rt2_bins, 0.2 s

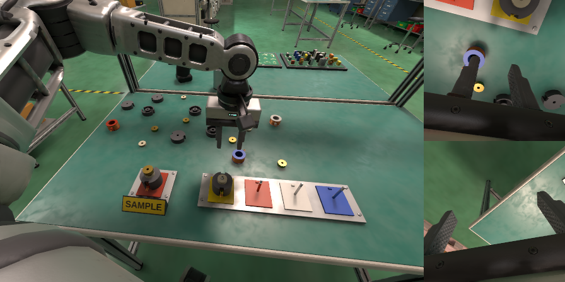R 250 -420 282, 0 1 -100, 20 98 1, 110. L 415 118 87, 0 0 -100, -32 95 0, 40. Base. Head 24 45. Camera 115 33 400, 65 29 -70, 41 -91 0

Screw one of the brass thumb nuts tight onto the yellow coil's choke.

0 128 128 128 128 128 128 0 165 135 120 128 129 128 162 128 128 128 128 128
